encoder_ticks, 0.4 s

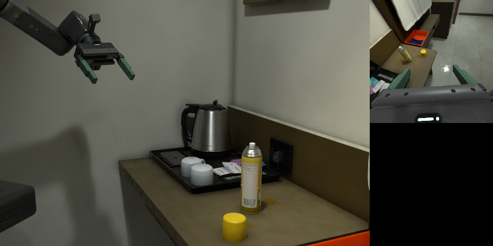R joints 18 10 112 -56 75 -60, 297 -304 369, -31 -74 -60, -92 40 -1, 110. Torso joints 450. Camera -651 -918 476, 90 38 -21, 39 -92 0
2255,2167,3320,1414,2898,1360,110,450

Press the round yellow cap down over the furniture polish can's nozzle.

2284,2166,3318,1406,2876,1336,110,450
